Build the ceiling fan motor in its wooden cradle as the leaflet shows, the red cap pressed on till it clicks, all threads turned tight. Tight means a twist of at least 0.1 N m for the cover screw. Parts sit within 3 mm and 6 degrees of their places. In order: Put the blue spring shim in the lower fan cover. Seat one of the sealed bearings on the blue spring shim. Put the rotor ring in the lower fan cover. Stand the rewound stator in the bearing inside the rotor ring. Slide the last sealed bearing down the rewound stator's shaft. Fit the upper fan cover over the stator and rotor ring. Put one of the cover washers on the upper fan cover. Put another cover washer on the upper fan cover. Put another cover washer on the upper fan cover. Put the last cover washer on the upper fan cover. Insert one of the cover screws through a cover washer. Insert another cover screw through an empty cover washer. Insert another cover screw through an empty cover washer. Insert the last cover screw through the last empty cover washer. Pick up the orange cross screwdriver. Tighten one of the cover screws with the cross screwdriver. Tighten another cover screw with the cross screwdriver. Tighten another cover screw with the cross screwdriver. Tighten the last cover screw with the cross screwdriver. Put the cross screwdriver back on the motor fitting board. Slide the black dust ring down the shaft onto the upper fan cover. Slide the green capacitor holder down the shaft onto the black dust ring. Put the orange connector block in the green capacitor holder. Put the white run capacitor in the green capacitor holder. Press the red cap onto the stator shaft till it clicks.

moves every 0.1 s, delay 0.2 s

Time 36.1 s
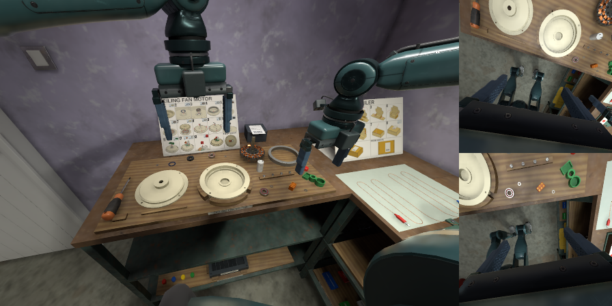C534 R559567330500600500596500528110e608494276 L483538324500600499596500528110e425495278 E484535

hold
B502498499
B509492496
B518484493
B525476490
B530471488
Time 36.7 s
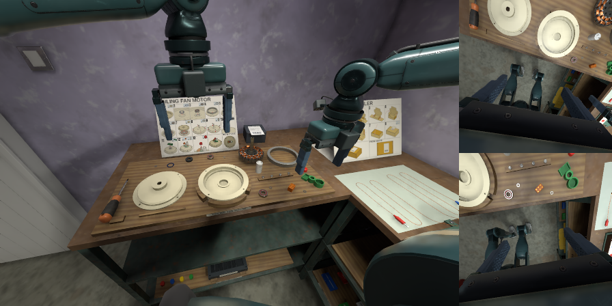C534 R559566330500600500596500528110e608494276 L483538324500600500596500528110e425495278 E484535

B534468486
B535468486
B532470487
B527474489
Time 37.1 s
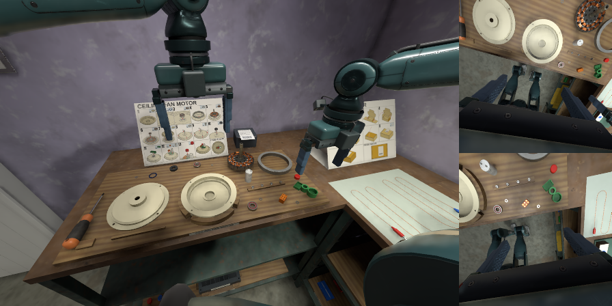C534 R559567330500600500596500528110e607494275 L483538324500600499596500528110e424495276 E484535

B521481491
B513488494
B505496498
hold
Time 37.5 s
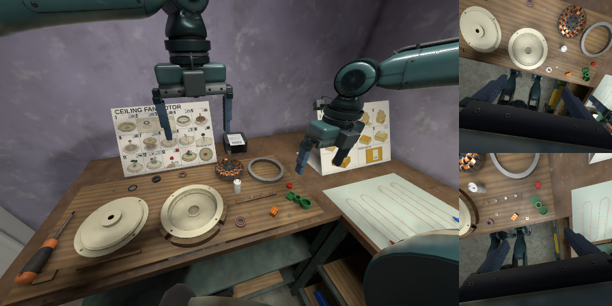C534 R558567330500600499596501528110e607494275 L483538324500600499596500528110e424495277 E484535

hold
hold
hold
hold
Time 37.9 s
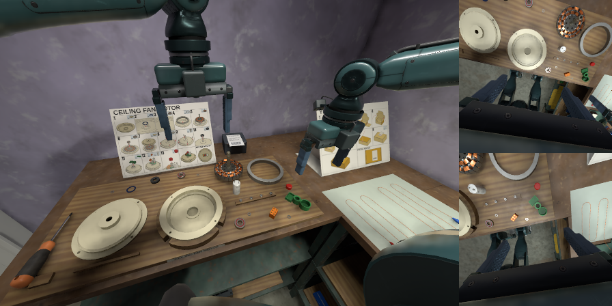C534 R559567330500600500596500528110e608494277 L483538324500600499596500528110e425495279 E484535

hold
E503502
E519516
E543536
E561551
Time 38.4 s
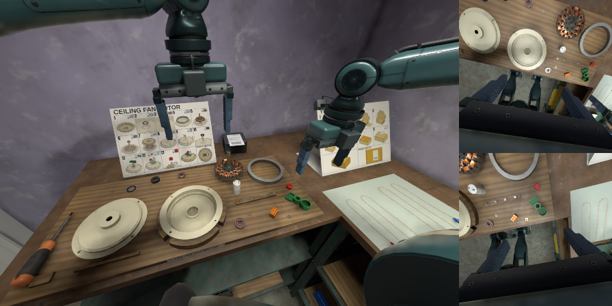C534 R559567329500600500596500527110e608494276 L484538324500600499596500527110e425495279 E484535

E560550
E540534
hold
hold
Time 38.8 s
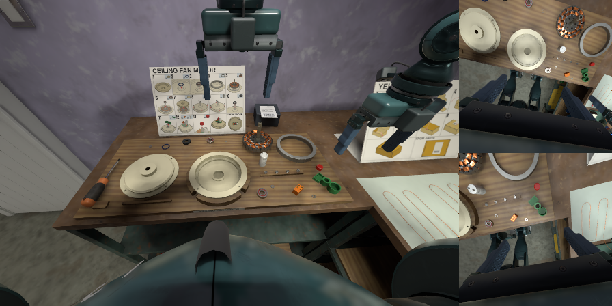C545 R580563315500600500600500504110e616490251 L506534327500600499600500504110e439492297 E497546

hold
hold
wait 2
L491509506500500500460
L481518514500500500460
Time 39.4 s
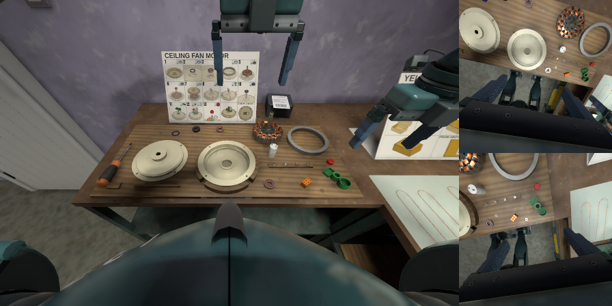C548 R584562312500600500600500500110e617490247 L510533327500600499600500500110e442491300 E500548

L472527521500500500460
L468532524500500500460
L466534525500500500460
L465534525500500500467e475516505
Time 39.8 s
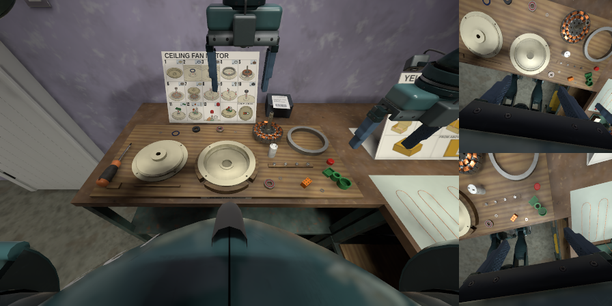C548 R584562312500600500600500500110e617490247 L503540333500600499600500500089e435495302 E500548

L465535526
L465534526
L465534526
L465534525
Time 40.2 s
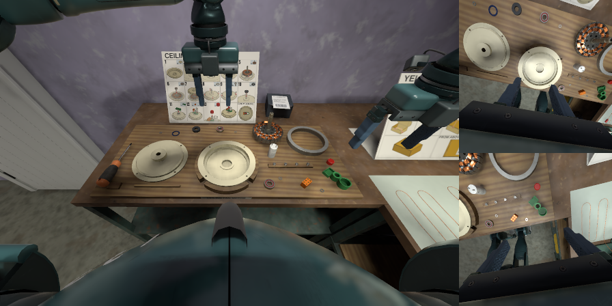C548 R584562312500600500600500500110e617490247 L489555344500600499600500500053e424503305 E500548

L465534525
L465534525501500501500e487517501
L466534526e491517502
L466534525e492518502
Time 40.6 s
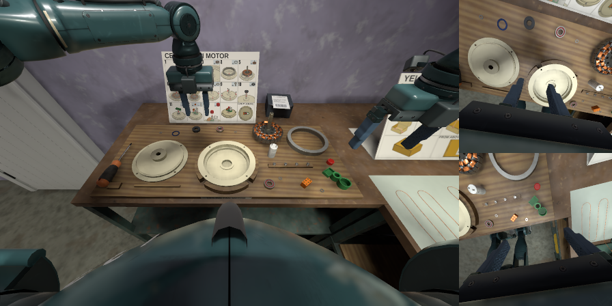C548 R584562312500600500600500500110e617490247 L473570355501600499600500500047e416512306 E500548

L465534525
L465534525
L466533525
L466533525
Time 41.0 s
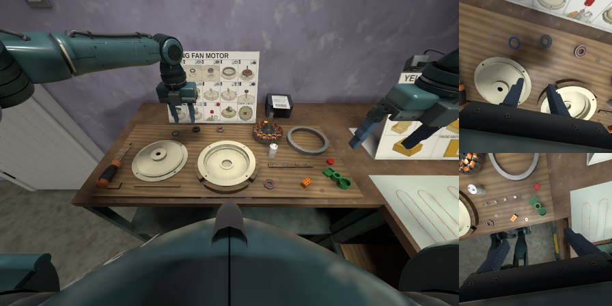C548 R584562312500600500600500500110e617490247 L458585366500600500600500500047e413520307 E500548

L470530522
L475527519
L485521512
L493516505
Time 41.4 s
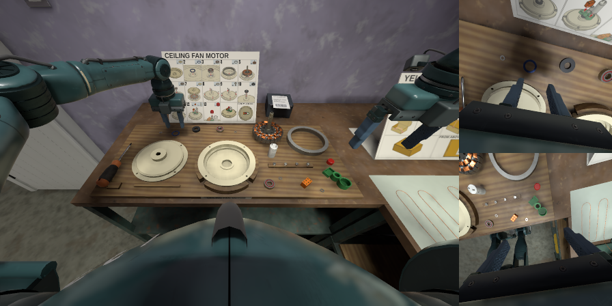C548 R584562312500600500600500500110e617490247 L444599376500600499600500500047e413531309 E500548

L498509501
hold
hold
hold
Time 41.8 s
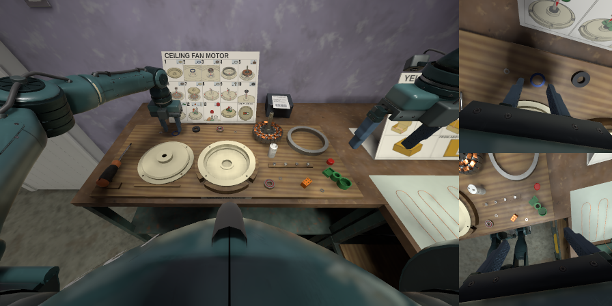C548 R584562312500600500600500500110e617490247 L440606380500600500600500500047e415536310 E500548

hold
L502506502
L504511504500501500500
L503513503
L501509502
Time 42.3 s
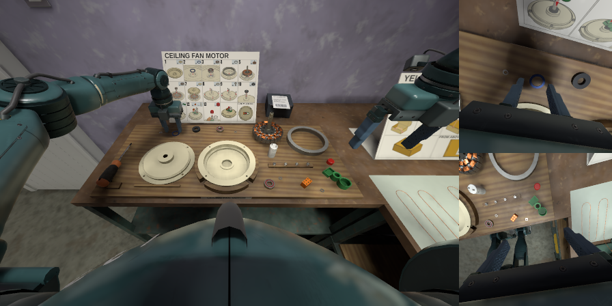C548 R584562312500600500600500500110e617490247 L441608380500600500600500500047e416536311 E500548

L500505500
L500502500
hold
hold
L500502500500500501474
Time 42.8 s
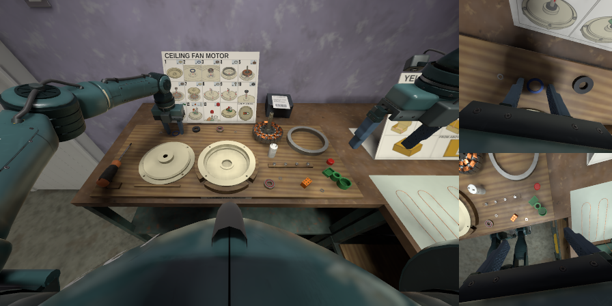C548 R584562312500600500600500500110e617490247 L441611381500600500600500499046e418539311 E500548

hold
hold
hold
hold
hold
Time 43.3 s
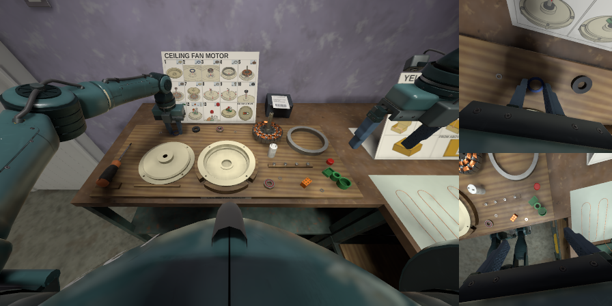C548 R584562312500600500600500500110e617490247 L441611381500600500600500499032e418539311 E500548

hold
hold
Re500500500 L503489497e497489499
L510478492e492480496
L524477481e489480496
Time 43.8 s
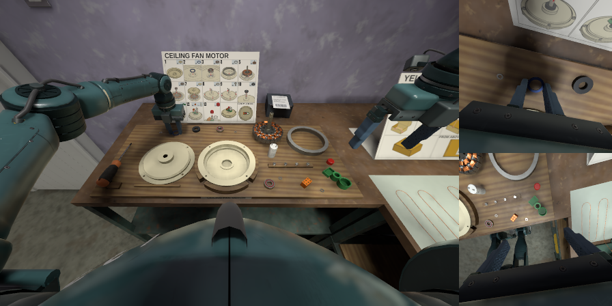C548 R584562312500600500600500500110e617490247 L441611381500600500600500499032e418539311 E500548

L536486471e490483495
L543491467e496484497
L544492466499499499500e500485498
L544492466
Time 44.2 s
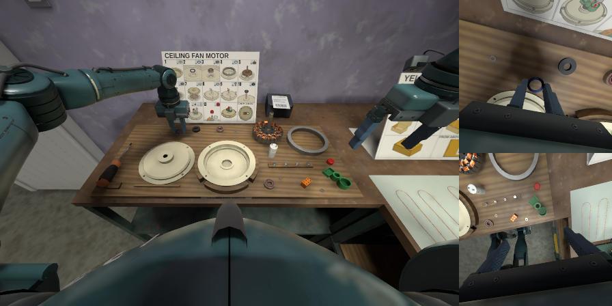C548 R584562312500600500600500500110e617490247 L451603373499600501600501499032e414531310 E500548

L544493466500500499500
L544495466
L544498466e516492504
L545500466e521492505
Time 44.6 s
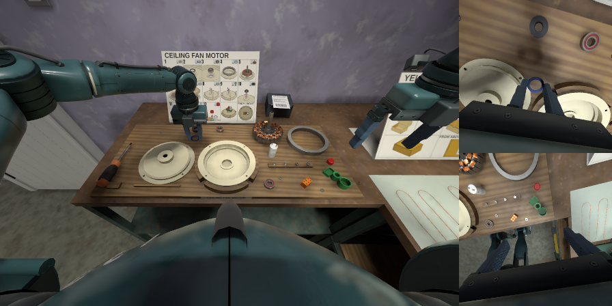C548 R584562312500600500600500500110e617490247 L469600358500600500600500500032e415525309 E500548

L543500467e522494505
L539500470e523496505
L533501474
L521507484
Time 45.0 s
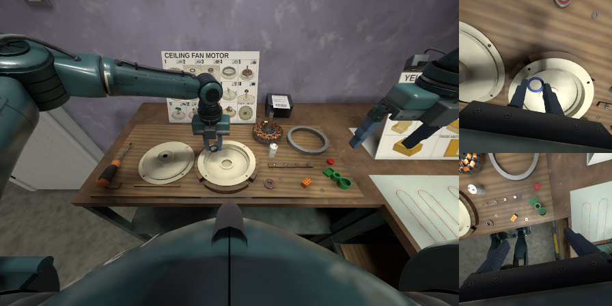C548 R584562312500600500600500500110e617490247 L488599343499600500600501500032e424522311 E500548

L509511493
L502509499
hold
hold
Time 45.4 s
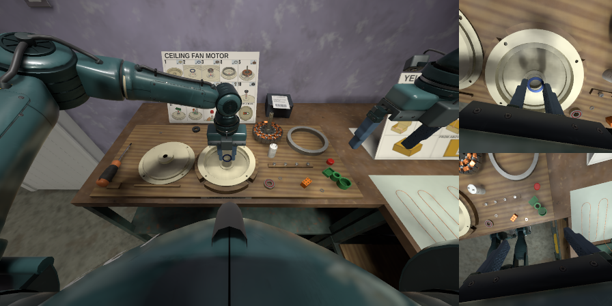C548 R584562312500600500600500500110e617490247 L498602336500600500600500500032e430523313 E500548

hold
L499500500
hold
hold
hold
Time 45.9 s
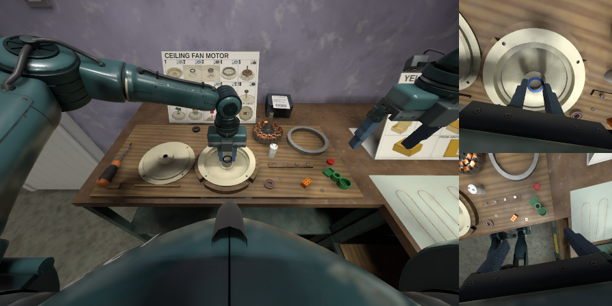C548 R584562312500600500600500500110e617490247 L498603336500600500600500500032e430523313 E500548

L499503498
L498507496
L498511497
L500512499
L500508500
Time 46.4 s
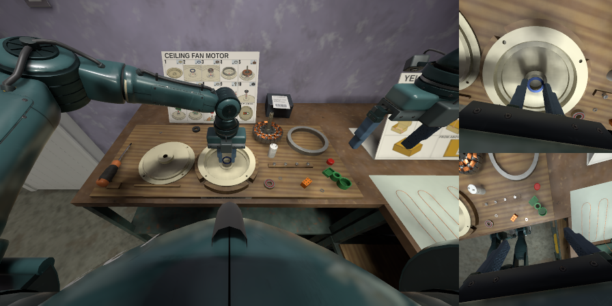C548 R584562312500600500600500500110e617490247 L497604335500600500600500500032e430524313 E500548

hold
hold
L500501500500500500516
hold
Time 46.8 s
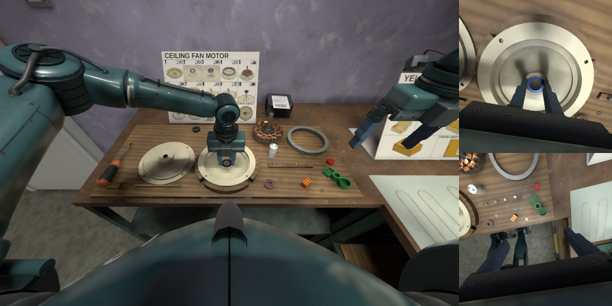C548 R584562312500600500600500500110e617490247 L497607335500600500600500500032e430526313 E500548

hold
hold
L499499500
L499489500
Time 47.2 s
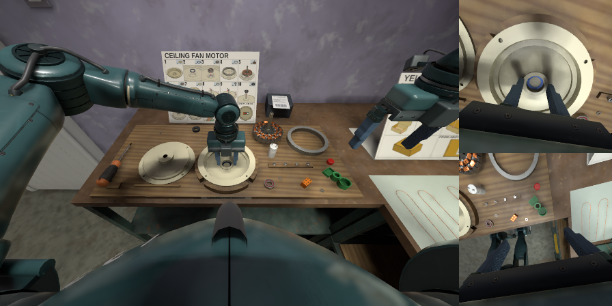C548 R584562312500600500600500500110e617490247 L497607335500600500600500500048e430526313 E500548

L499479503
L497480519503500500500e500489498
L494488536506500500500e502493499
L492494547507500500500
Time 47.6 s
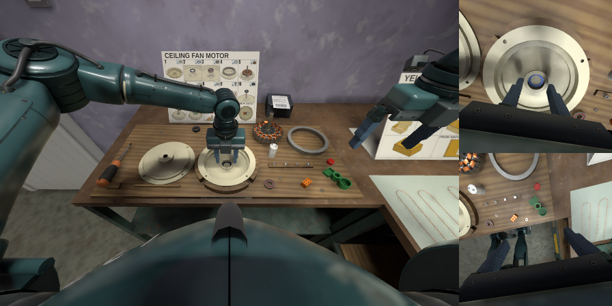C548 R584562312500600500600500500110e617490247 L497603335500600500600500500048e429524313 E500548

L492498550507500500500
L492500551508500500500
L491500551509500500500
L491501551509500500500e514508503
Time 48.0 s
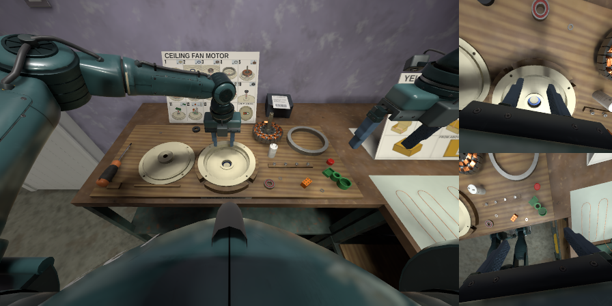C548 R584562312500600500600500500110e617490247 L494599353500600509600500500048e431524313 E500548

L492503549508500500500e518509503
L494504543507500501500
L494504535506500501500
L496507522504500500500
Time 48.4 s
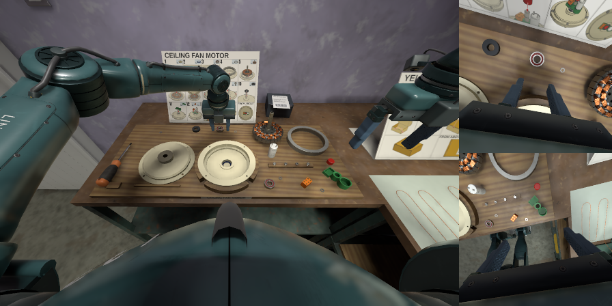C548 R584562312500600500600500500110e617490247 L491599375500598521600500500048e437528314 E500548

L499509510503500500500
L500507503
hold
hold
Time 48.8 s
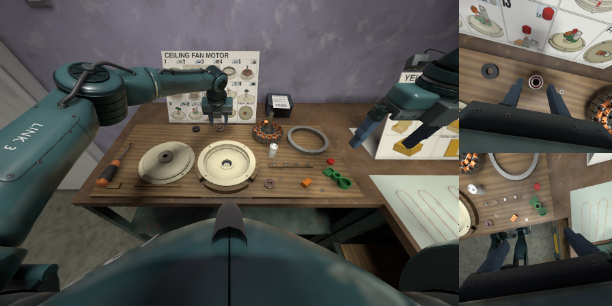C548 R584562312500600500600500500110e617490247 L489602385500596527600500500048e442533315 E500548

hold
hold
L501508501500500499500
L502515501
L502517500
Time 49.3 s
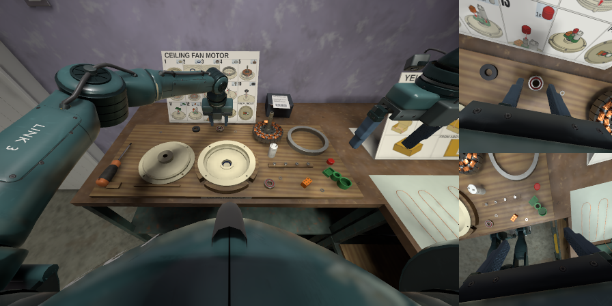C548 R584562312500600500600500500110e617490247 L489603386500596527600500500048e442533315 E500548

L501512500
L500506500
hold
hold
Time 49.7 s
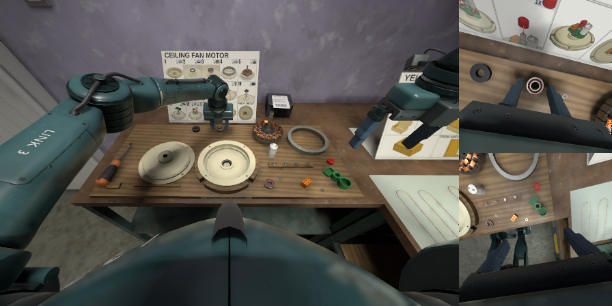C548 R584562312500600500600500500110e617490247 L490609386500596527600500500048e443537315 E500548

L500500500500500500474
hold
hold
hold
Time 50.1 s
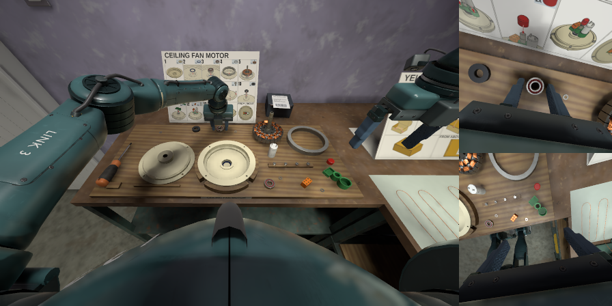C548 R584562312500600500600500500110e617490247 L490609386500596527600500500041e443537315 E500548

hold
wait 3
L500489496
L501478490
L504476476e482473498
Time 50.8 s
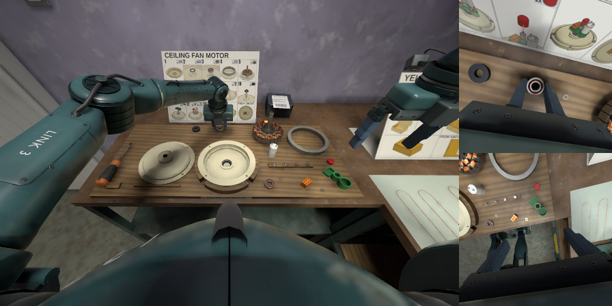C548 R584562312500600500600500500110e617490247 L490609386500596527600500500034e443537315 E500548

L507482461e478471496
L507486453e478474495
L507489451e481478494
L508494451e486480494
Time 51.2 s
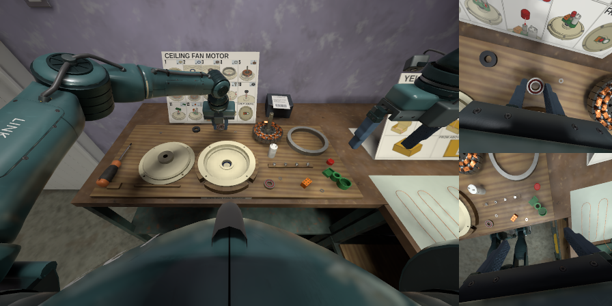C548 R584562312500600500600500500110e617490247 L491601376500596528600500500034e435527314 E500548

L508499450e491484495
L507500450e495487496
L507500452e496488496
L507502458500501500500e499490497
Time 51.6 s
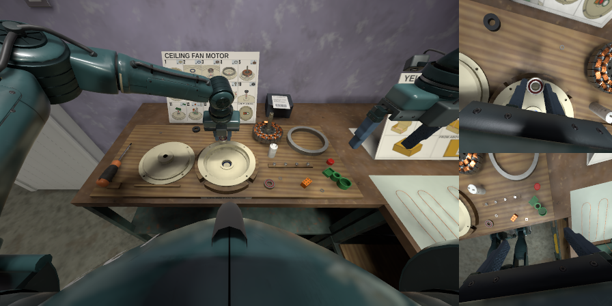C548 R584562312500600500600500500110e617490247 L494598355500596528600500500034e429519312 E500548

L505504467
L503508482
L501511494
L501509499
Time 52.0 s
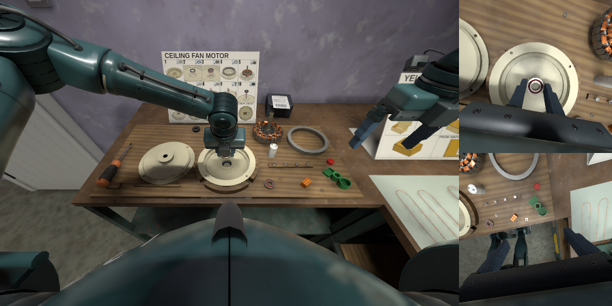C548 R584562312500600500600500500110e617490247 L496599337500596528600500499034e429515311 E500548

hold
hold
hold
hold
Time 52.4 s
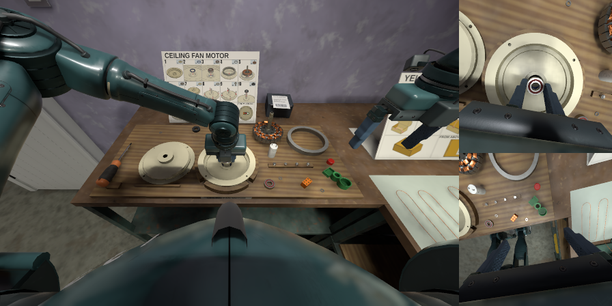C548 R584562312500600500600500500110e617490247 L497602335500596528600500499034e429516311 E500548

L500506501
L501512501
L501513501
L501509500
L500504500
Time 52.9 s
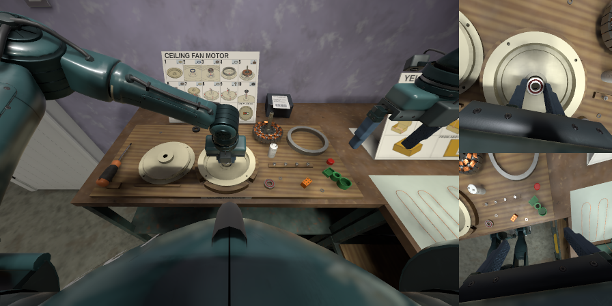C548 R584562312500600500600500500110e617490247 L497604335500596528600500499034e430518312 E500548

hold
hold
L500500500500500500500
hold
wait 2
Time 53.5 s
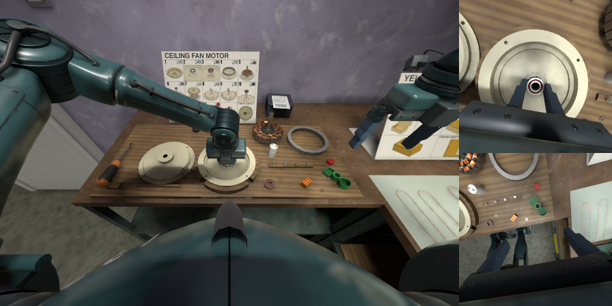C548 R584562312500600500600500500110e617490247 L497606335500596528600500499034e430519312 E500548

L500500500500500500510
L500500500500500500509
hold
hold
L500500500498500500500
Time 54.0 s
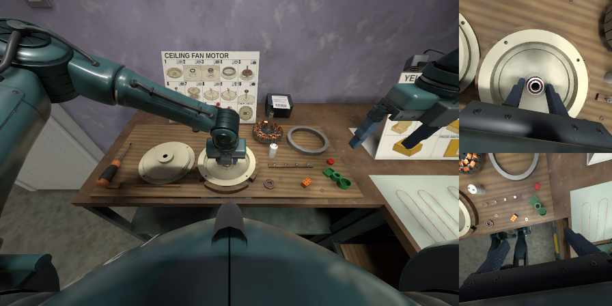C548 R584562312500600500600500500110e617490247 L497606335500596528600500499043e430519312 E500548

L500501500495500500500
L499500500491500500500
L499497500488500500500
L500495500487500500500
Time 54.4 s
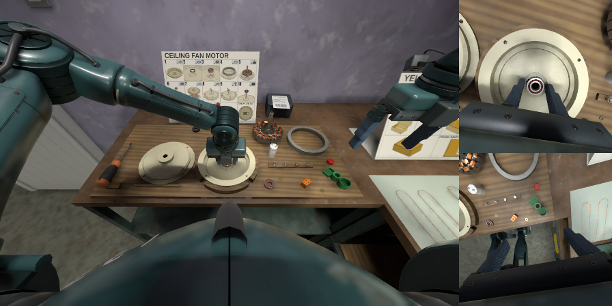C548 R584562312500600500600500500110e617490247 L497606335500597523600500499043e430520312 E500548

L500495500488500500500
L500497500490500500500
L500498500493500500500
L500498500496500500500
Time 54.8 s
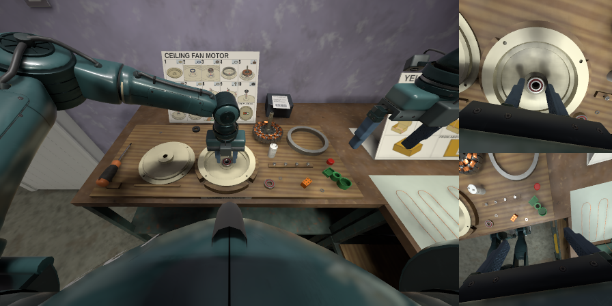C548 R584562312500600500600500500110e617490247 L497604335500600505600500499043e429523313 E500548

L500499499498500500500
hold
hold
L500500501500500500475
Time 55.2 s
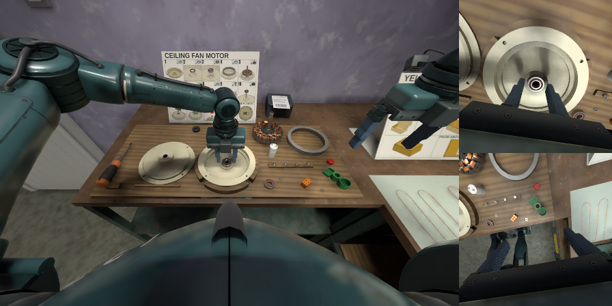C548 R584562312500600500600500500110e617490247 L497604335500600499600500499043e429524313 E500548

hold
hold
hold
hold
hold
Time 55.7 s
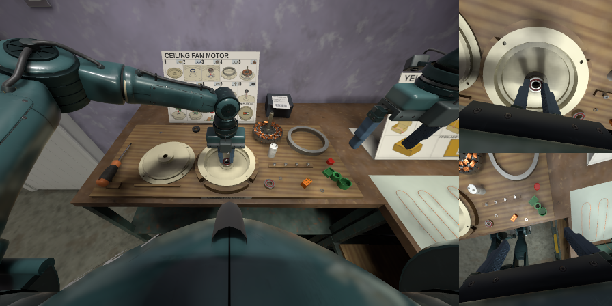C548 R584562312500600500600500500110e617490247 L497604335500600499600500499020e429524313 E500548

hold
L500504500
L500509500
L500512500
L500515501
L500518501e503505501
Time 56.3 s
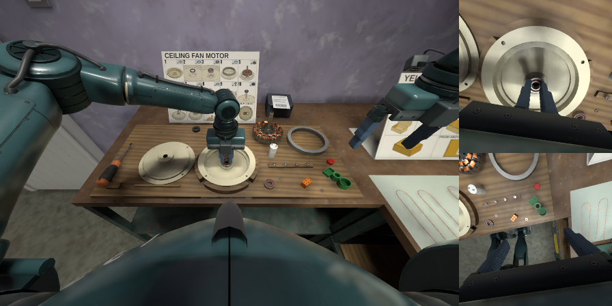C548 R584562312500600500600500500110e617490247 L497605336500600500600500499018e430525313 E500548

L500519501
L500516501
hold
hold
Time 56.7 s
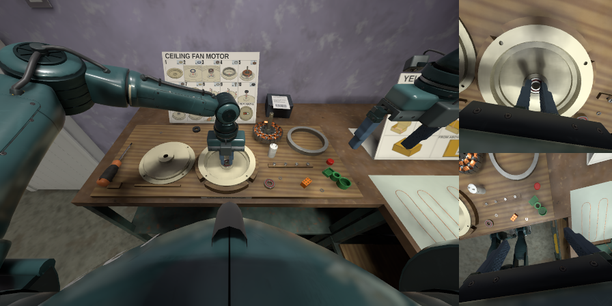C547 R584562312500600500600500500110e617490248 L497607336500600500600500499018e431526314 E500548

L500502501501500500500
L498488500
L487471497
L474462492
